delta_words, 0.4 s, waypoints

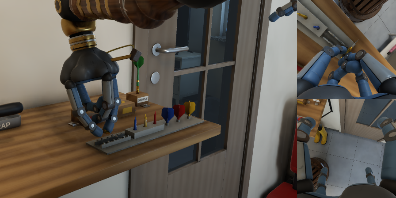R 445 113 1138, -51 77 38, 85 40 33, 195, tips 0 -110 179, 109 0 179, 0 109 179, -109 0 179. L -92 314 838, 25 95 -19, 66 -31 -68, 0, tips 0 -17 151, 12 0 180, 0 24 111, -13 0 180. Base. Camera 363, 1 28 96, 100 -4 0

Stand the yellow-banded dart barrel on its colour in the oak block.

R right 0 tipaway 0t500500500m500500500 L up 2 away 1 tipaway 0t500497497i497500498m500502500r504500498 B500500500
